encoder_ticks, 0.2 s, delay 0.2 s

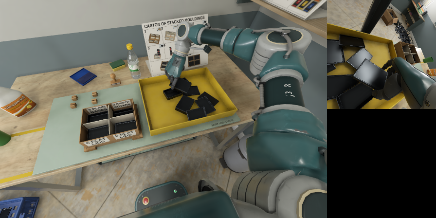R joints 97 40 -110 67 128 -86 -120, 576 -209 119, 19 -4 -98, -74 65 -16, 44, tips 15 7 124, 15 86 125, 6 45 63, -10 42 56, -22 41 51. Torso joints 649. Base. Camera 124 -22 579, 54 -15 -83, -26 -97 0
3147,2506,802,2814,3499,1070,686,44,15,7,124,15,86,125,6,45,63,-10,42,56,-22,41,51,649,0,0,2048

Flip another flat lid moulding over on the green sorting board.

3172,2516,790,2873,3481,1217,1002,28,15,20,124,16,73,125,6,45,63,-11,42,56,-21,41,51,648,0,0,2048
